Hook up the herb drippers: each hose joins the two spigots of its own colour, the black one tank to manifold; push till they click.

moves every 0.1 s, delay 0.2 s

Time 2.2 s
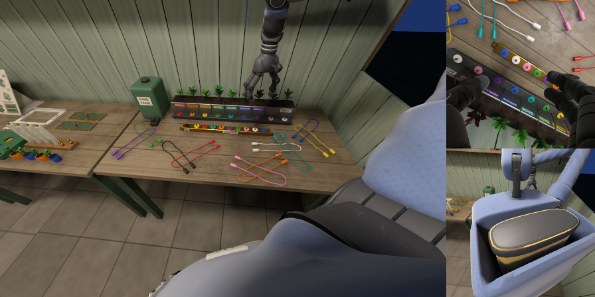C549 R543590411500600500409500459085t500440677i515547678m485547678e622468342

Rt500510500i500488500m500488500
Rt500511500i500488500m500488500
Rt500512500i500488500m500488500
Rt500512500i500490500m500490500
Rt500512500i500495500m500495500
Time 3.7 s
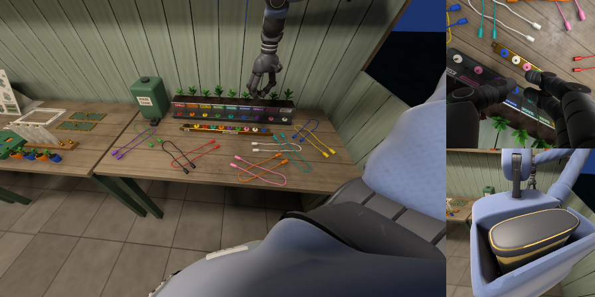C549 R543590411500600500409500459019t500479675i515520677m485520677e622468342

hold
hold
R499497497
hold
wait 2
R499498499
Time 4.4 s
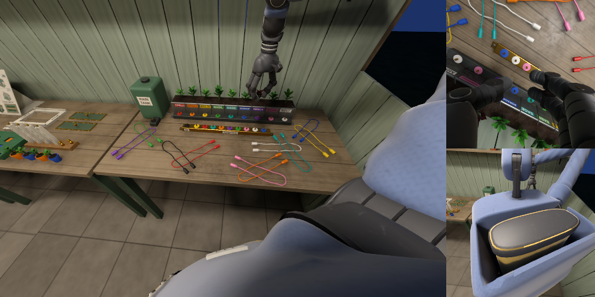C549 R543590411500600500409500459025t500476676i515523678m485523678e622468342

R499496499
R499493498e501497502
R499488498e501492502
R499484498e501487502
R499481498e500484502
R500477499e500481501
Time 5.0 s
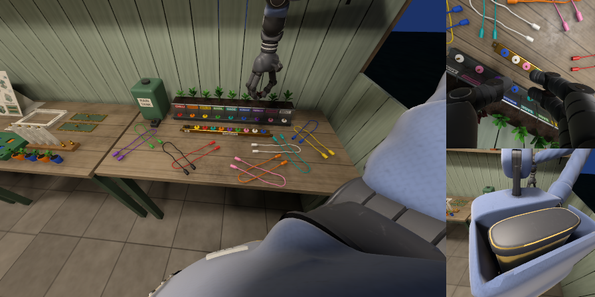C549 R543590411500600500409500459025t500476676i515523678m485523678e622468341

R500473499e501481500
R499474498e501481501
R499476498e500481502
R499478499e500482502
R499478499e500482502
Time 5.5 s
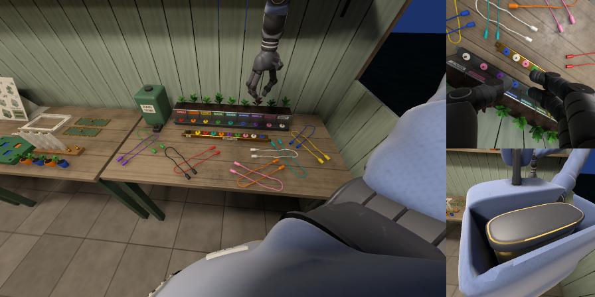C549 R543588411500600500409500459025t500476676i515523678m485523678e622467341

R499478498e500482502
R499479498e501482502
R500479498e501482502
R500478499e501482502
R499478499e500482502
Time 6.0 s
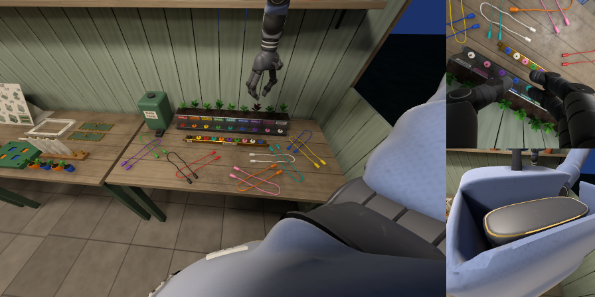C549 R543588411500600500409500459025t500475676i515523678m485523678e622467341

R499480498e500483502
R499480498e501483502
R499478498e501483502
R499478498e501483502
R499480498e501483502
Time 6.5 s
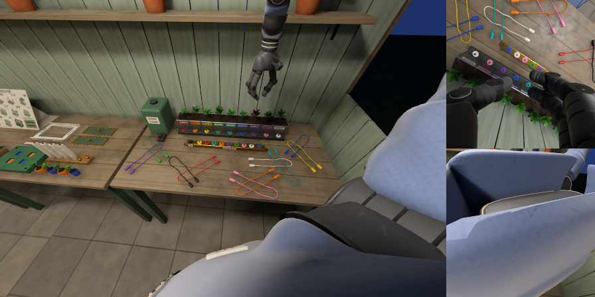C549 R543588411500600500409500459025t500476676i515523678m485523678e622467341

R499479498e500483502
R500479499e501483502
R500479499e501483502
R499479498e501483502
R499479498e500483502
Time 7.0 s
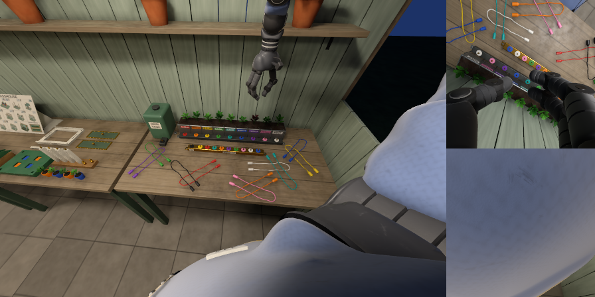C549 R543588411500600500409500459025t500475676i515523678m485523678e622467341

R499479498e500483502
R499479498e501483502
R499478498e501483502
R499479498e501483502
R499480498e500483503
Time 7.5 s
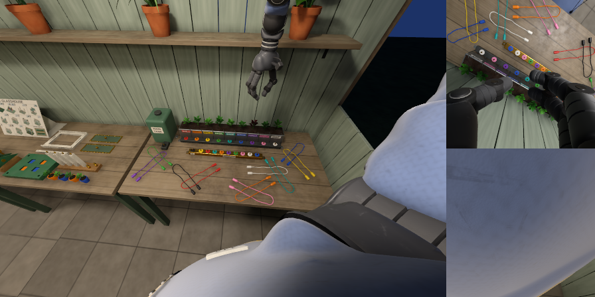C549 R543588410500600500409500459025t500475676i515523678m485523678e622467341

R499482498e501484504
R499485498e501486504
R500490498e501491503
R500494498
hold
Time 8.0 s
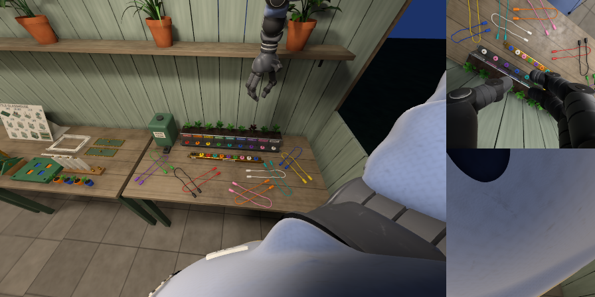C549 R543590410500600500409500459025t500475676i515523678m485523678e622468341

hold
hold
hold
B501503499
B503508497
B505514494
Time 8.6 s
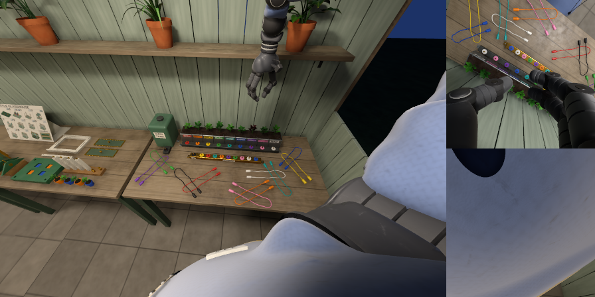C549 R543590410500600500409500459025t500475676i515523678m485523678e622468341

B507520492
B509525490
B511530488
B513535487
B515540485
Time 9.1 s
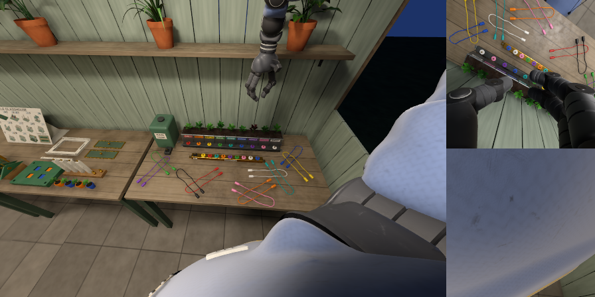C549 R542590410500600500409500459025t500475676i515523678m485523678e620467341

R499498499 B517544482
B518548481
B520552479
B521555478
B522559477
